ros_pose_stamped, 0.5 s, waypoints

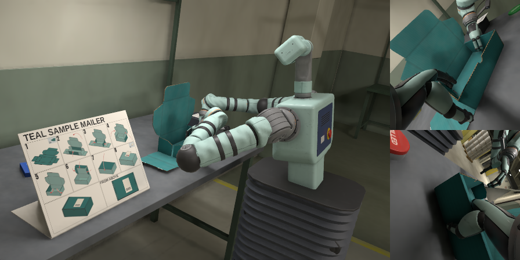R 565 -122 802, 22 6 -97, -42 91 -4, 2, tips 16 36 102, 18 54 105, 3 48 105. L 452 111 874, 16 -5 -99, -92 36 -17, 69, tips 13 2 104, 18 -79 105, 4 -81 105. Base. Camera -279 1414 1441, 47 -82 -32, -84 -53 14
right_pose: {position: {x: 0.5654, y: -0.1224, z: 0.8018}, orientation: {x: -0.218, y: 0.969, z: 0.004, w: 0.116}}
right_gripper: {position: 0.0024}
right_thumb: {thumb_x: 0.0165, thumb_y: 0.0359, thumb_z: 0.1025}
right_index: {index_x: 0.0180, index_y: 0.0535, index_z: 0.1046}
right_middle: {middle_x: 0.0030, middle_y: 0.0482, middle_z: 0.1048}
left_pose: {position: {x: 0.4522, y: 0.1105, z: 0.8739}, orientation: {x: -0.562, y: 0.823, z: -0.067, w: 0.050}}
left_gripper: {position: 0.0695}
left_thumb: {thumb_x: 0.0128, thumb_y: 0.0020, thumb_z: 0.1042}
left_index: {index_x: 0.0184, index_y: -0.0792, index_z: 0.1054}
left_middle: {middle_x: 0.0036, middle_y: -0.0809, middle_z: 0.1053}
base: {forward: 0.0000, left: 0.0000, turn_left: 0.000}

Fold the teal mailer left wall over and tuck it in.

right_pose: {position: {x: 0.5659, y: -0.1240, z: 0.7953}, orientation: {x: -0.218, y: 0.969, z: 0.001, w: 0.117}}
right_gripper: {position: 0.0000}
right_thumb: {thumb_x: 0.0118, thumb_y: 0.0545, thumb_z: 0.0920}
right_index: {index_x: 0.0174, index_y: 0.0390, index_z: 0.0993}
right_middle: {middle_x: 0.0040, middle_y: 0.0421, middle_z: 0.1018}
left_pose: {position: {x: 0.4703, y: 0.2172, z: 0.9026}, orientation: {x: -0.491, y: 0.844, z: -0.184, w: 0.110}}
left_gripper: {position: 0.0703}
left_thumb: {thumb_x: 0.0129, thumb_y: 0.0022, thumb_z: 0.1040}
left_index: {index_x: 0.0174, index_y: -0.0798, index_z: 0.1060}
left_middle: {middle_x: 0.0037, middle_y: -0.0807, middle_z: 0.1054}
base: {forward: -0.0002, left: -0.0001, turn_left: 0.000}
